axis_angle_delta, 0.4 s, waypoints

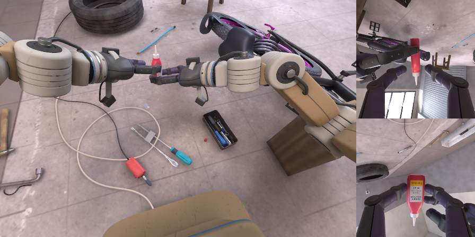R 566 -62 494, 60 69 -41, -60 73 34, 29, tips 0 -23 146, 0 23 146. L 564 -37 537, 48 -67 -56, 71 68 -20, 34, tips 0 25 146, 0 -25 147. Camera 210 -19 851, 48 -14 -87, -27 -96 0

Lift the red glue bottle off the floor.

right gripper: 1.4; thumb: 0.0 0.4 -0.1; index: 0.0 -0.5 -0.1
left position: 1.4 -1.9 -1.6; rotation: 0.04 0.94 0.33 0.2; gripper: 3.1; thumb: 0.0 -0.1 0.0; index: 0.0 0.1 0.0
